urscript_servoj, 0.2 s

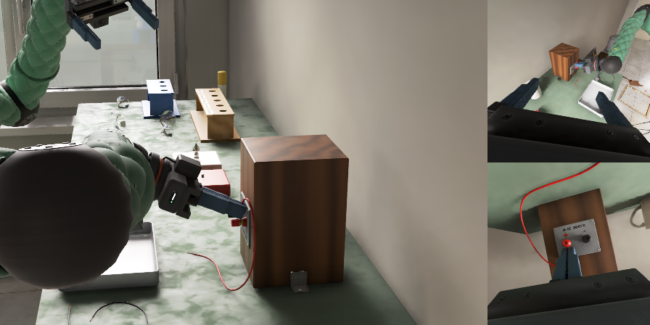R joints 105 41 -107 134 27 -87 103, 716 -87 112, 91 -2 -41, 3 100 0, 1. L joints 56 64 -15 135 -81 69 -2, 565 236 336, 50 -74 -46, -86 -46 -21, 110. Torso joints 460. Base. Camera 548 -1154 537, 16 94 -31, 99 -16 0
servoj([1.8357, 0.7177, -1.8717, 2.3390, 0.4728, -1.5139, 1.7963]) # right
rq_move(252) # right
servoj([0.9747, 1.1156, -0.2595, 2.3608, -1.4075, 1.2003, -0.0350]) # left
rq_move(0) # left
set_torso([0.460])
set_base([0.000, 0.000, 0.0000])

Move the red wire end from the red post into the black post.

servoj([1.8376, 0.7189, -1.8693, 2.3387, 0.4772, -1.5129, 1.7934]) # right
rq_move(255) # right
